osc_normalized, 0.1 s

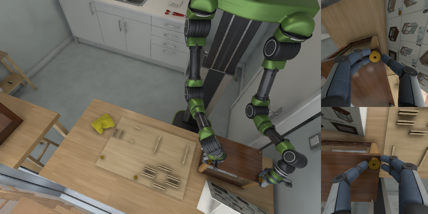R 605 97 1068, 1 -1 -100, 15 -99 2, 28, tips 0 -23 145, 12 22 146, -12 22 146. L 601 390 1069, -2 1 -100, 93 -36 -2, 23, tips 0 22 144, 12 -17 146, -12 -18 146. Base. Camera 983 -137 2038, -53 -14 -83, -34 94 6

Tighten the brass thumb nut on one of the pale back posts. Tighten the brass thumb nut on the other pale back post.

[-0.001, 0.004, 0.001, 0.000, 0.001, 0.068, 0.68, 0.000, 0.000, 0.000, 0.000, 0.006, 0.000, 0.000, 0.000, 0.000, 0.007, 0.003, 0.002, -0.004, 0.002, 0.084, 0.71, 0.000, -0.024, -0.012, 0.000, 0.006, -0.013, 0.000, 0.012, -0.013, 0.000, 0.000, 0.000]
